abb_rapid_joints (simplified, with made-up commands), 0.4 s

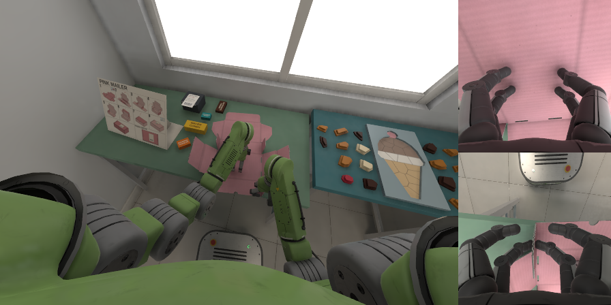R joints -15 -36 50 97 124 143 49, 342 -128 847, 1 0 -100, 1 100 0, 40, tips 18 -28 131, 18 28 131, -18 6 141, -18 -8 142. L joints -25 19 10 76 132 133 -33, 505 -3 817, 0 -1 -100, 99 -17 0, 75, tips 19 45 147, 18 -46 146, -18 -42 147, -18 45 146. Torso joints 727. Base. Head 6 58. Camera 95 7 1560, 53 6 -85, 11 -99 0
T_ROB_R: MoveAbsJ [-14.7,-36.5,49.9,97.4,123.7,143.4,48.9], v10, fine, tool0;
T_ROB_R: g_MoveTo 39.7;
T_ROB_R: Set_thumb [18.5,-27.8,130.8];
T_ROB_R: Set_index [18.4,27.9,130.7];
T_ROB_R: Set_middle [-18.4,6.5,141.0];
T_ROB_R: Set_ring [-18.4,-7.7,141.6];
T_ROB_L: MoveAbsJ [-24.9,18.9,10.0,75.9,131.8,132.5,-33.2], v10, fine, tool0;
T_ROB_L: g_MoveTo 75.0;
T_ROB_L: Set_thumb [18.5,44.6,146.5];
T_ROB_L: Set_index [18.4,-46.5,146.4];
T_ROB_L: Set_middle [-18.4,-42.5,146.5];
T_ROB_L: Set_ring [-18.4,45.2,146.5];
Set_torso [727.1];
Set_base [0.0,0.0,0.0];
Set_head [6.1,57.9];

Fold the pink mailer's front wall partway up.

T_ROB_R: MoveAbsJ [-14.5,-36.0,50.7,96.3,123.0,144.3,48.0], v20, fine, tool0;
T_ROB_R: g_MoveTo 39.8;
T_ROB_R: Set_thumb [18.5,-28.5,130.8];
T_ROB_R: Set_index [18.4,28.2,130.5];
T_ROB_R: Set_middle [-18.4,-2.7,137.0];
T_ROB_R: Set_ring [-18.4,2.1,137.6];
T_ROB_L: MoveAbsJ [-25.1,18.7,8.7,75.5,133.3,129.6,-31.6], v30, fine, tool0;
T_ROB_L: g_MoveTo 57.7;
T_ROB_L: Set_index [18.4,-34.6,146.3];
T_ROB_L: Set_middle [-18.4,-47.6,147.5];
T_ROB_L: Set_ring [-18.4,44.0,147.4];
Set_torso [725.9];
Set_base [-0.1,0.0,0.0];
